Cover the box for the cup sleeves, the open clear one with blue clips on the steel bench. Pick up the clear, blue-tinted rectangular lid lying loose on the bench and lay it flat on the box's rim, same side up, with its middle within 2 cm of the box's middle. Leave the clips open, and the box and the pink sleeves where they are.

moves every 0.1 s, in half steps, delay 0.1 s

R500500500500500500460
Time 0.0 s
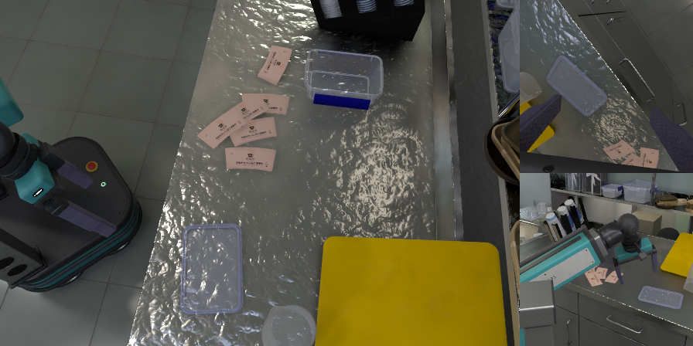C564 R429695322543590494448530580128e383643342

R506502499500500500460
R515506497498498500460
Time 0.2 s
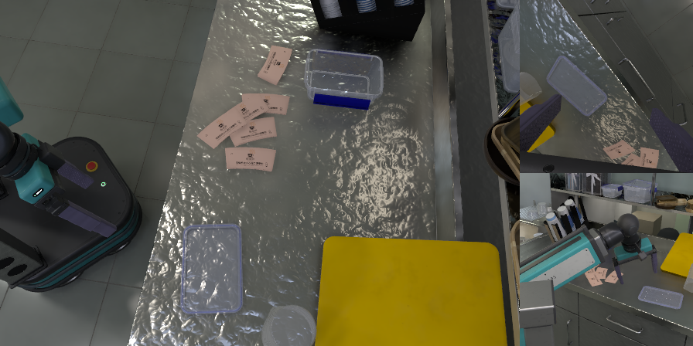C564 R429695322543590494448530580128e383643342

R530518490487492504500
R546528484474482507460
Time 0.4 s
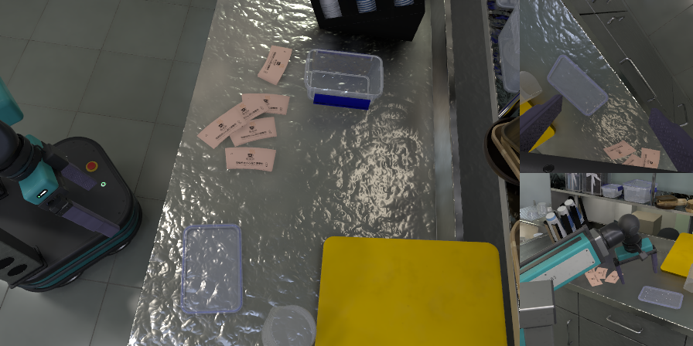C564 R431696322543590493447531579114e384643342

R558540483465472512460
R565550480458464518460
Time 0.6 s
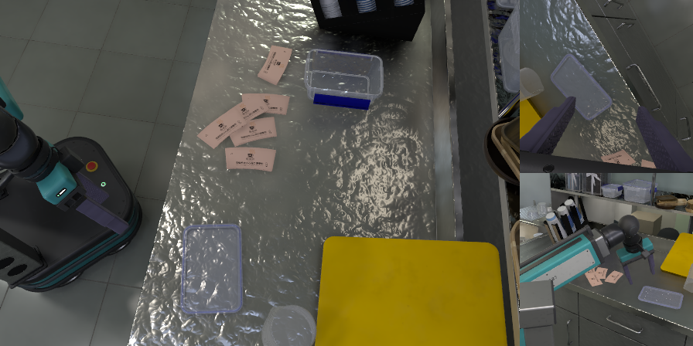C564 R436700320541590487440537570083e389646344

R567560480454460526472
R565562482455458532500
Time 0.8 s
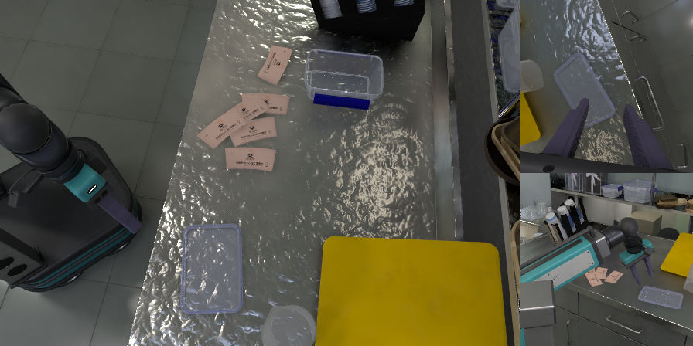C564 R443706318536591478428542555043e396649346

R561566481460458537500
R555568480466460540500
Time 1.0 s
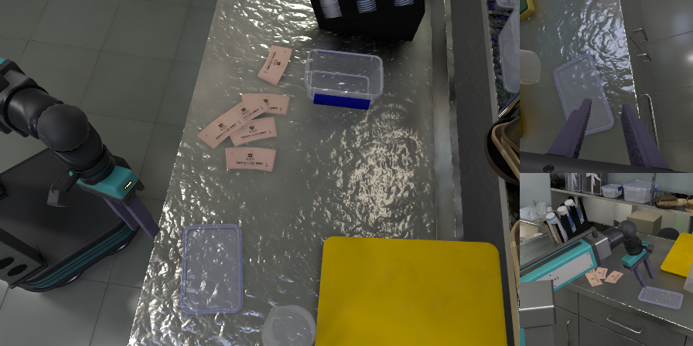C564 R449712316529590469416540536044e406655350

R551570479473460546500
R545572476480460549500
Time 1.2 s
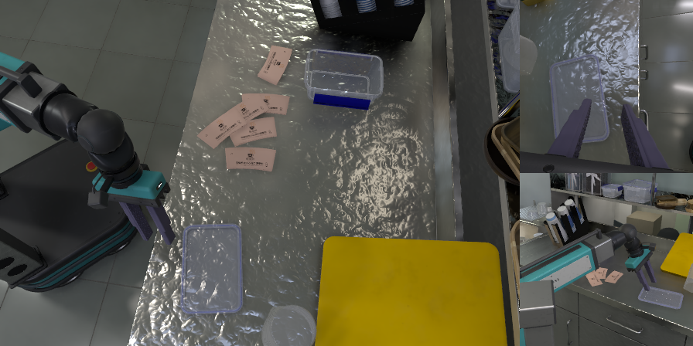C564 R455720313520590462406529519044e417661352

R537570475487466544500
R527564475492476533500
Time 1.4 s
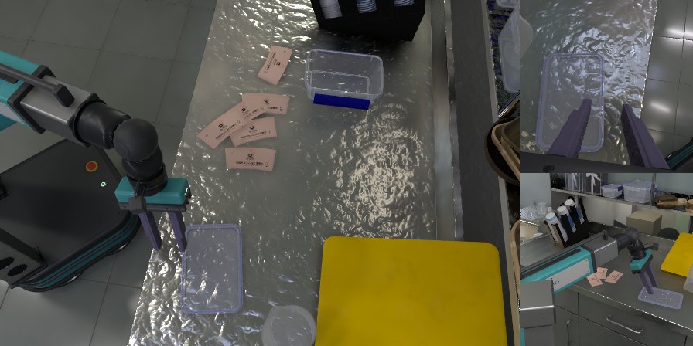C564 R461729310507590457400508501044e433670351

R518548479497486518500
R511532486
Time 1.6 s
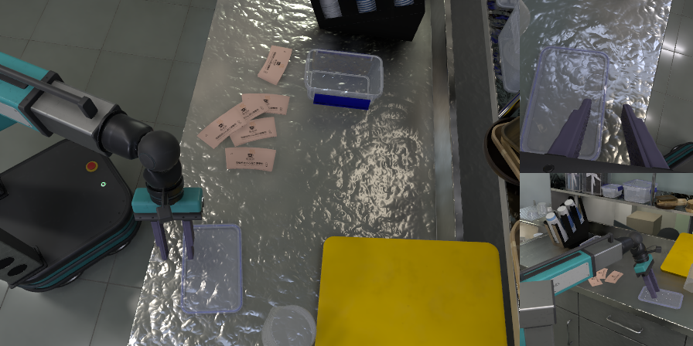C564 R463735308502590456400501496044e439674349

R503516493500498502500
R500506498500500500500
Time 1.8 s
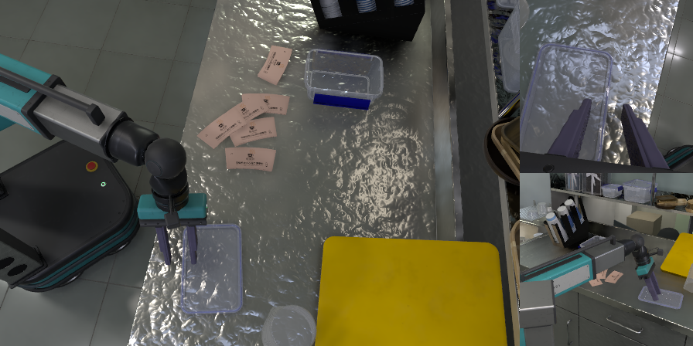C564 R463737307502590456400500495044e439675349

hold
hold
R503506496
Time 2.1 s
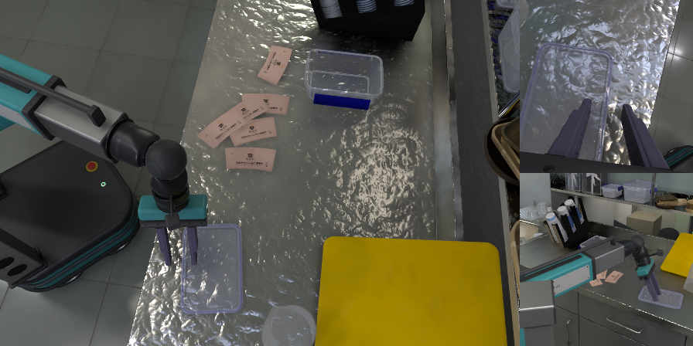C564 R463737307502590456400500495044e439676348

R504516491
R503526486
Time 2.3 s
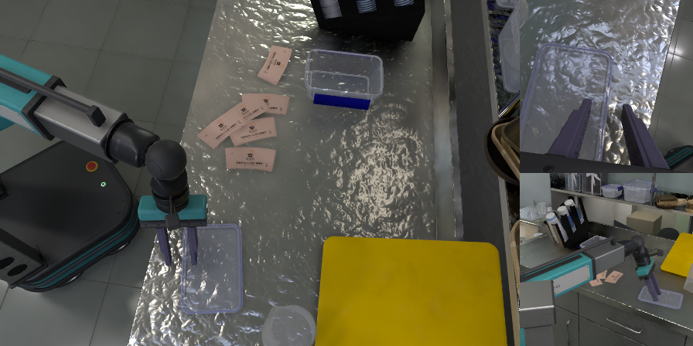C564 R464738306502590456400500495044e440678348

R501530484
R501528486
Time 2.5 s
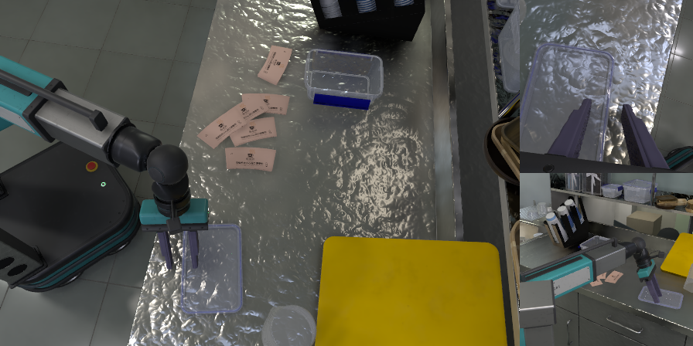C564 R464740305502590456400500495044e440679347

R502522490500500500460
R501514494500500500460
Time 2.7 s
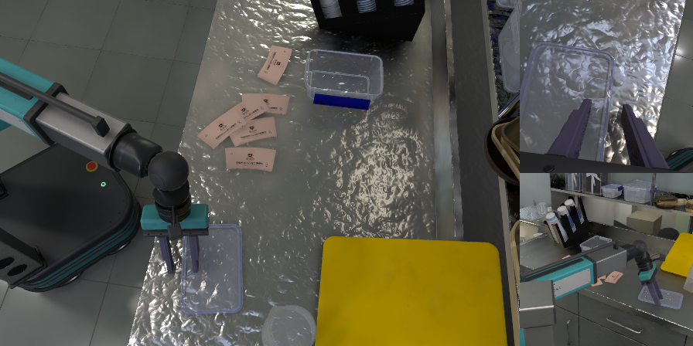C564 R464743304502590456400500495044e440681346

R501508496500500500460
R498504498500500500461
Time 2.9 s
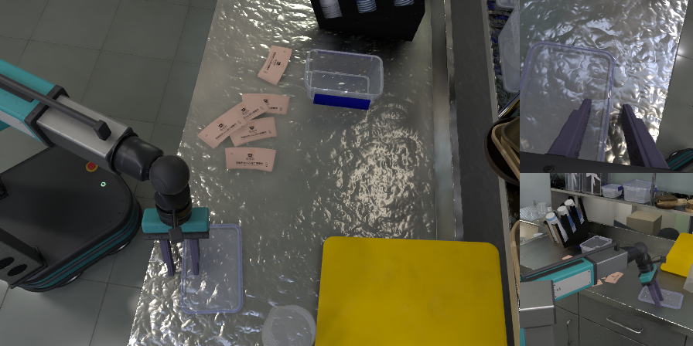C564 R464745303502590456400500495038e440683345

R500504500
hold
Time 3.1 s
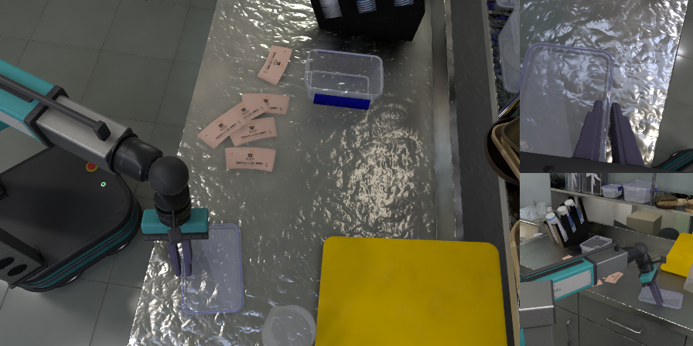C564 R464745303503590456400500495011e440683345

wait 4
R502490502
R503474505
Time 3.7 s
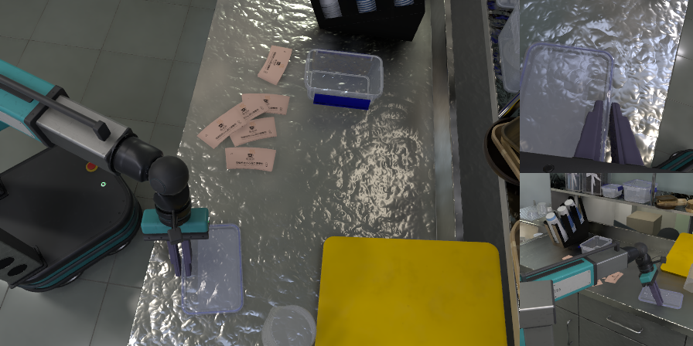C564 R464745303502590456400500495011e440683345

R511454516
R522444533500498500500
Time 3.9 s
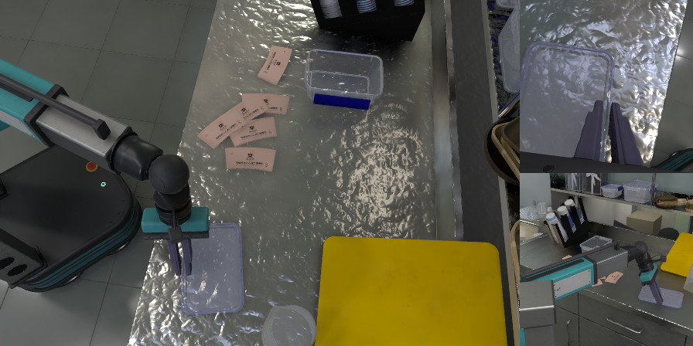C564 R464742303502590456400500495011e440681345

R541444555500492500500
R554448571500482500500
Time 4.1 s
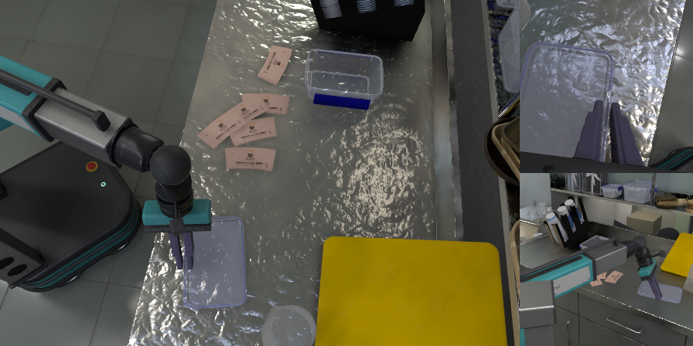C564 R466737306503590456400500494011e442676348

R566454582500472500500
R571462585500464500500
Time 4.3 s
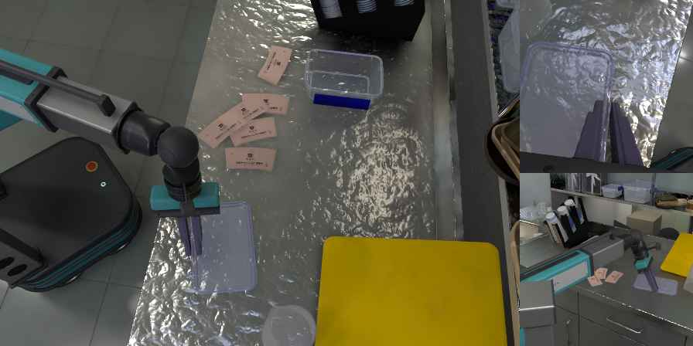C564 R472731313505590456401500489011e445671354

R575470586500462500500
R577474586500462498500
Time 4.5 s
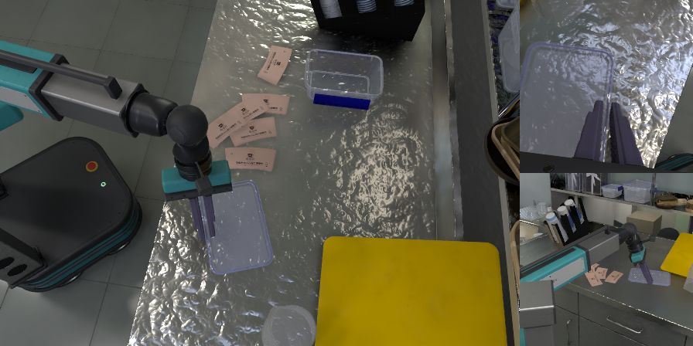C564 R481726324511590458404499473011e450666364

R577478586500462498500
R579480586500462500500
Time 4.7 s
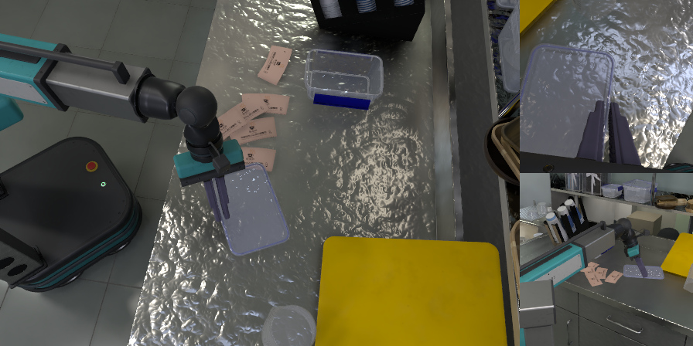C564 R487724331516590459407500463000e452665367

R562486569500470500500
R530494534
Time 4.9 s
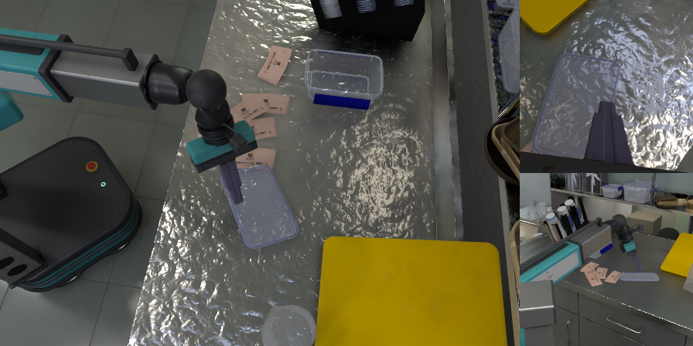C564 R495722340521590461413499451000e456664373

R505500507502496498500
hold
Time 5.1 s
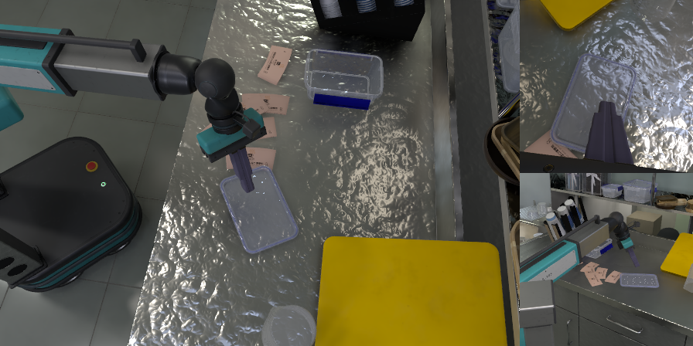C564 R499721345523590462416499445000e458663376

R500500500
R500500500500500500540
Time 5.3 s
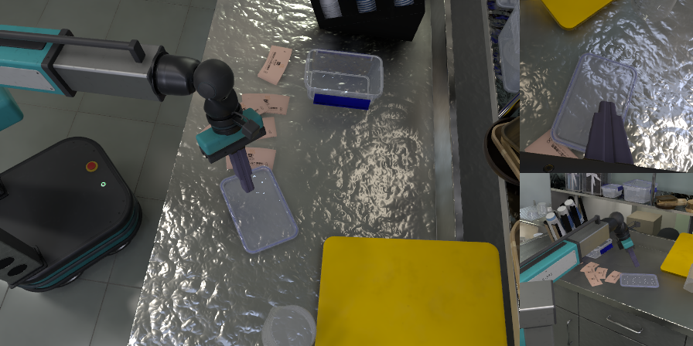C564 R499721345524590463416500445000e458663376

R494504497500502500540
R487512491500504500540
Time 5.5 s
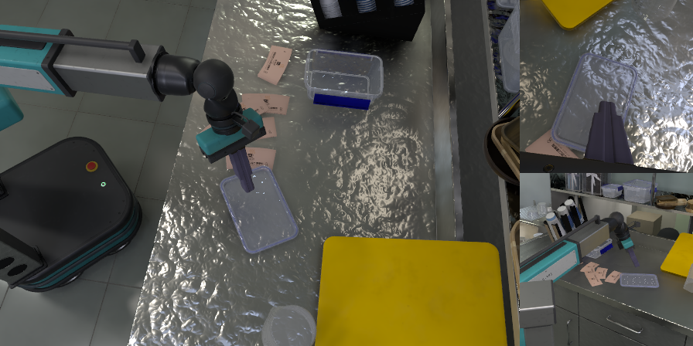C564 R499721345524590463416500445000e458663376

R476528487500510500540
R467542481500518500540
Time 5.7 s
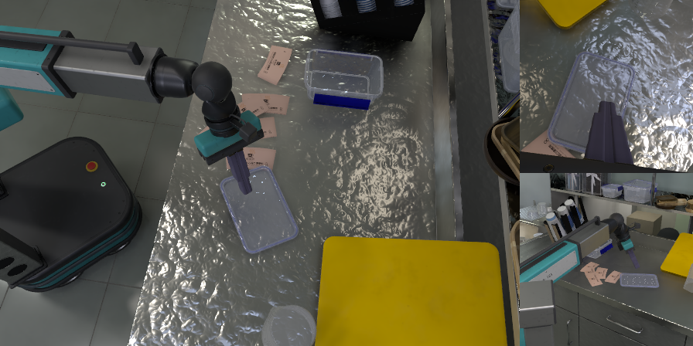C564 R496724343523590463415500448016e456665375

R465552479498522500528
R470554478498520500500
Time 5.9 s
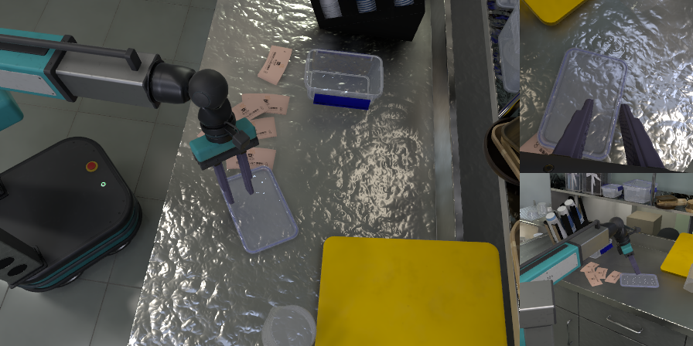C564 R493728341521590461412500453044e455667375

R481544482500514500500
R492528488500508500500
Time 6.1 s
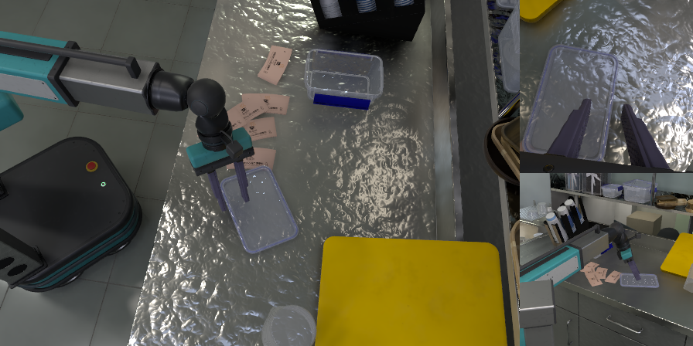C564 R490734339518590459409500459044e454673374

R499512494
hold
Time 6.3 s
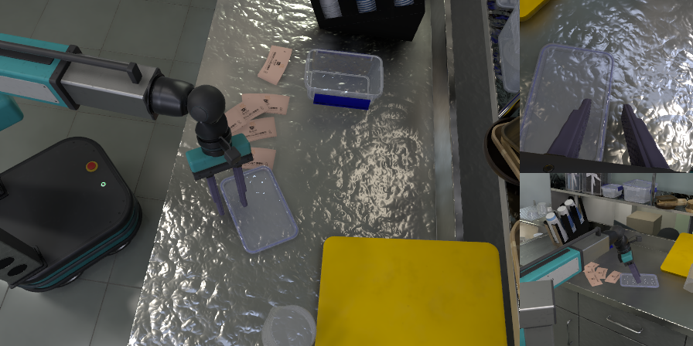C564 R490736338517590459408500461044e454675373

hold
R500500500
hold
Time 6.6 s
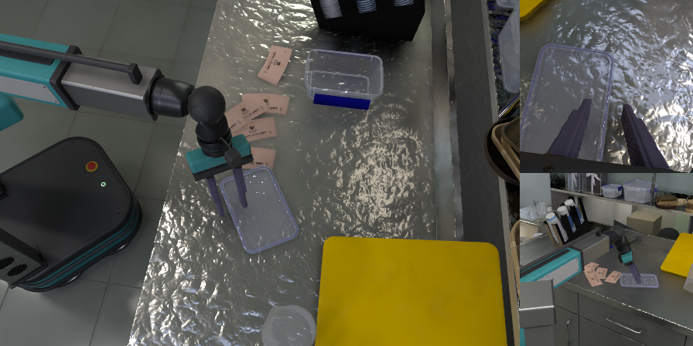C564 R490736338517590459408500461044e454676373

R500504500
R500512498
R501522494
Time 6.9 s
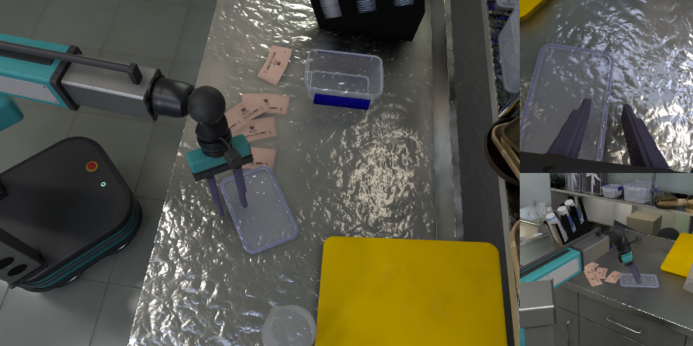C564 R490737338517590459408500461044e454676373

R504530489
R507530487
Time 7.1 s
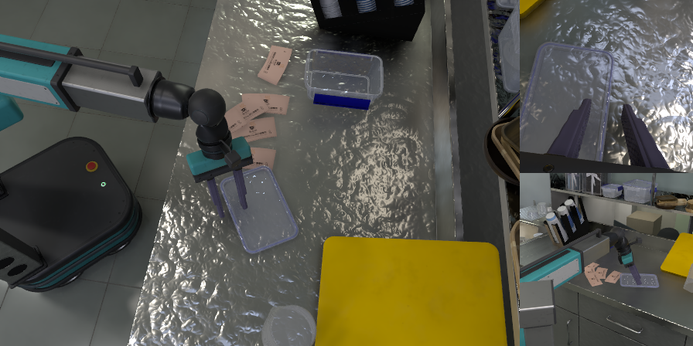C564 R490740337517590459408500461044e454679372

R507526487
R504520491500500500460
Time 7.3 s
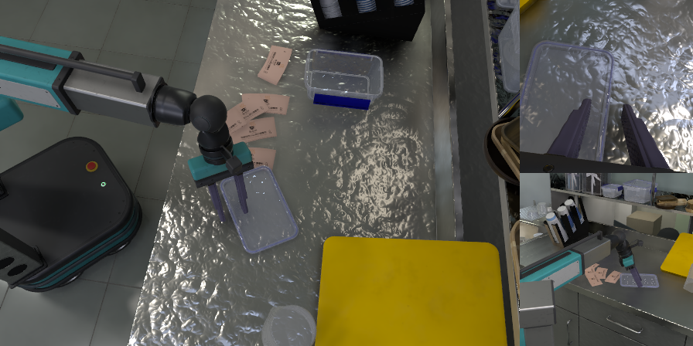C564 R491742336517590459408500461044e454681371

R501512494500500500460
R500506498500500500460
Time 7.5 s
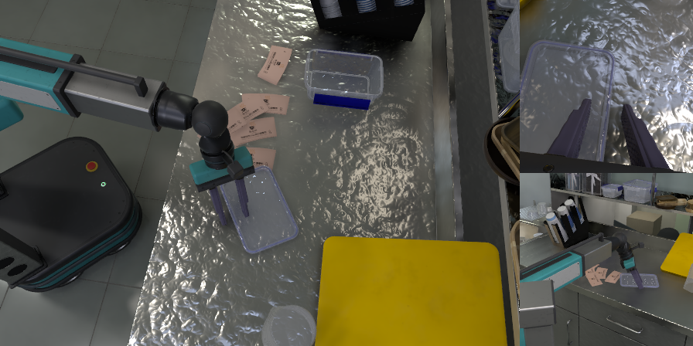C564 R491744335517590459408500461044e455683370

hold
hold
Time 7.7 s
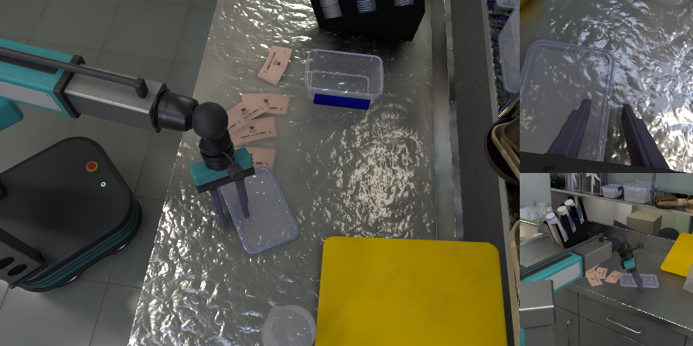C564 R491745335518590459408500461035e455683370

R500504498500500502473
hold
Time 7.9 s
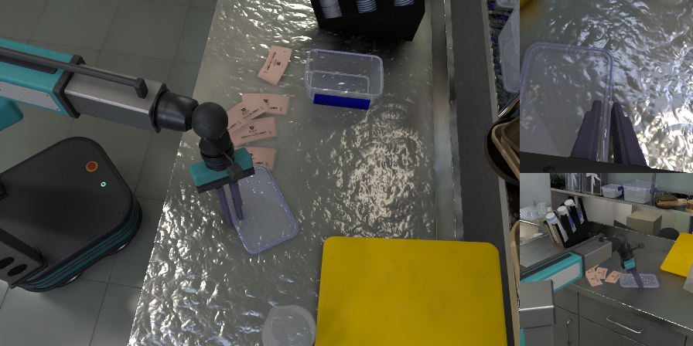C564 R491745335517590459408500461011e455683370

hold
hold
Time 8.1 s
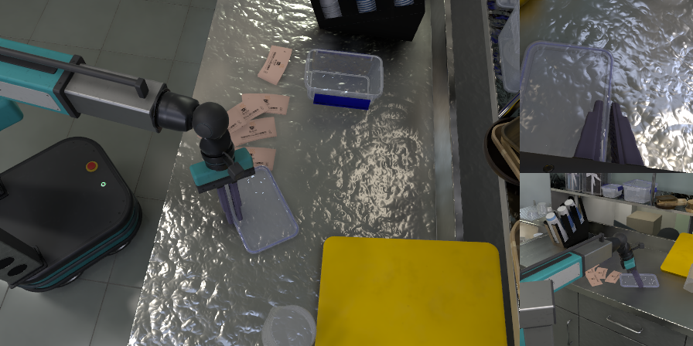C564 R491745335517590459408500461011e455683370

R502490500
R502474502
R506452509
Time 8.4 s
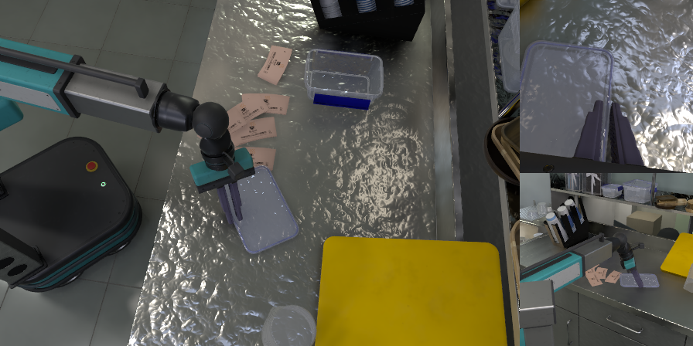C564 R491744335517590459408499461011e456681370

R513436519500496498500
R530428536500488500500
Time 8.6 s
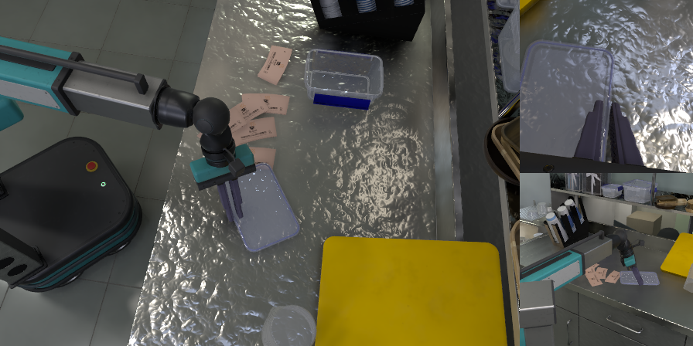C564 R492738336517590459408500461011e456675372

R546428556500478500500
R562438571500470500500
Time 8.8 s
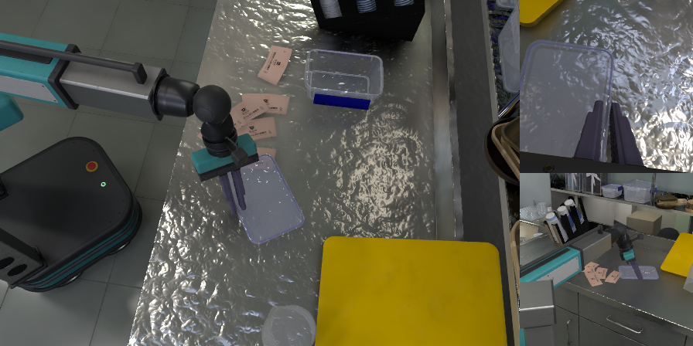C564 R494732339518590460409500458011e457672373

R569452578500466500500
R574464581500464500500
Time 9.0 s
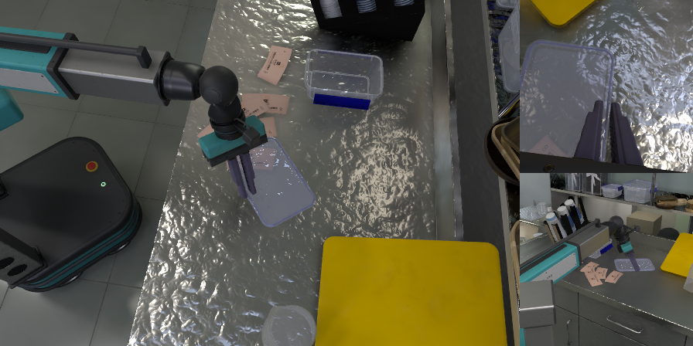C564 R500725346522590462414499449011e461666378

R577470586500462498500
R577476588500462498500
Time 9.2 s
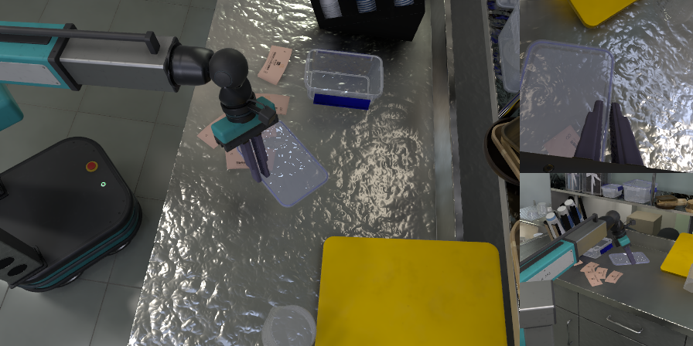C564 R508721354527590465422499438011e465663383

R577482588500464498500
R578488590500464500500
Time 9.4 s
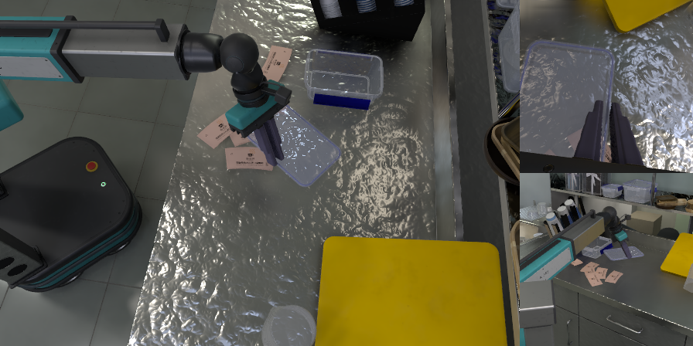C564 R516719364531590469431499428011e470660389

R577492588502466500500
R577494590502466498500
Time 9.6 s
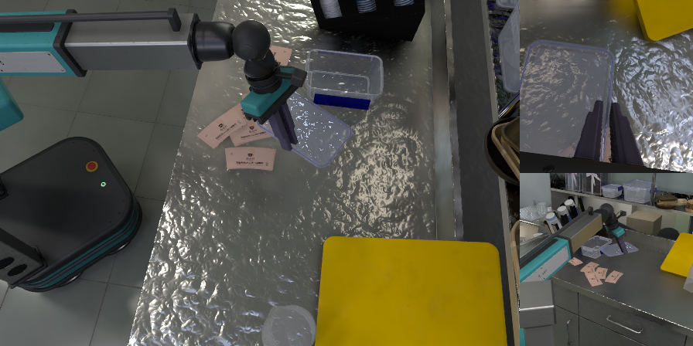C564 R524717373535590473441499419011e475659394

R577494590500466498500
R577496590500466498500
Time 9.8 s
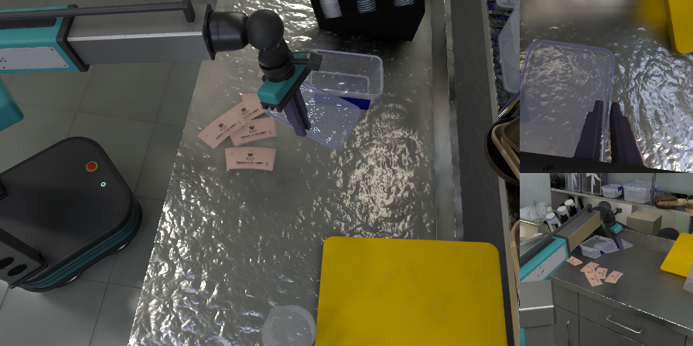C564 R534717385539590479454499411011e484658402

R575500590500466500500
R575502590500466500500
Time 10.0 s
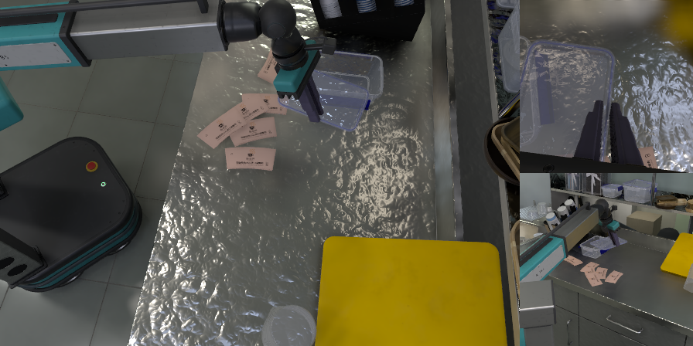C564 R540716392541590483462499407011e487658405

R573504589502468498500
R562506581502478498500
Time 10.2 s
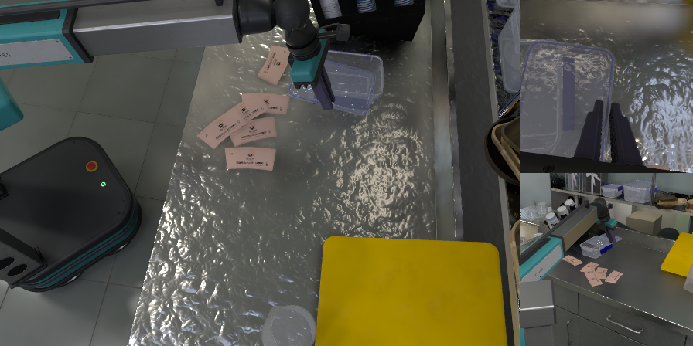C564 R548717401542590487474499403011e494658410

R550506569500486498500
R535504551
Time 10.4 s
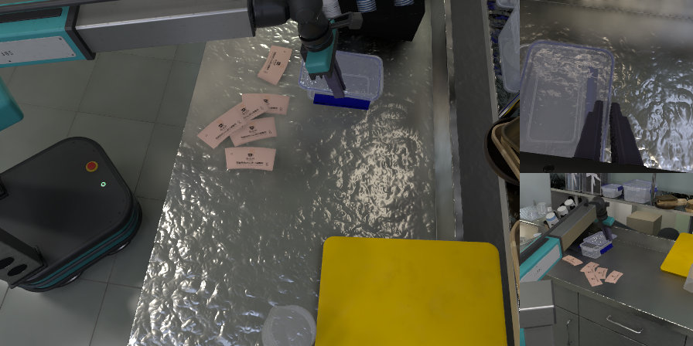C564 R555717410543590492483499402011e500658415

R520504532
R509502516
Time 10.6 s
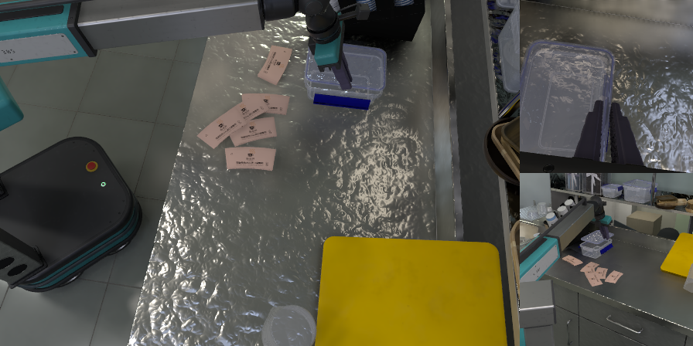C564 R559718416544590493485499401011e504659420

hold
hold
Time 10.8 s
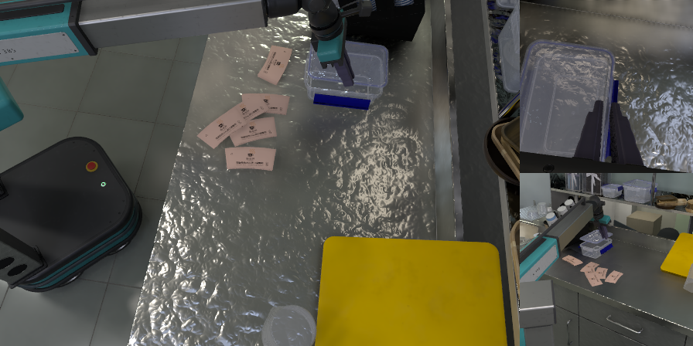C564 R560718418544590493485499401011e505659422

hold
hold
R500514498500498500500
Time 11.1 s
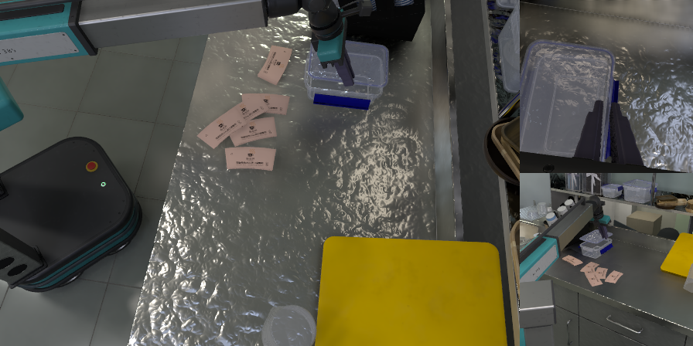C564 R560718418544590493485499401011e505659421

R500526498502496500500
R500534500
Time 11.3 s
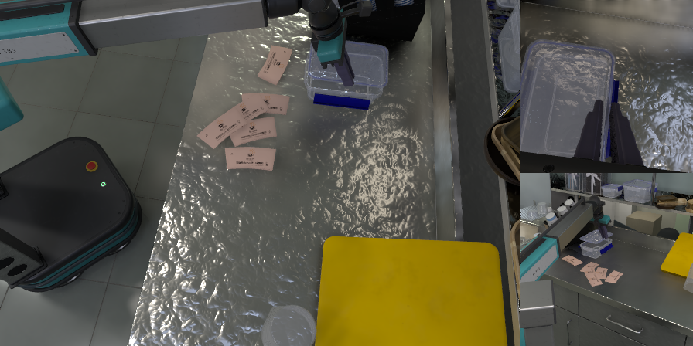C564 R560720418544590493486499401011e505662421

R500532500500498500500
R500526502
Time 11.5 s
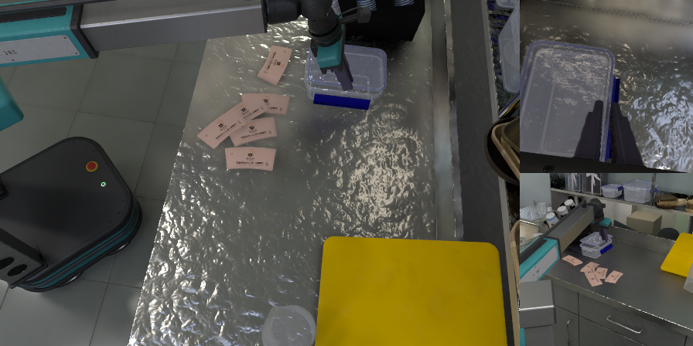C564 R560723418544590494487500401011e505663420

R500520500500498502516
R500512500
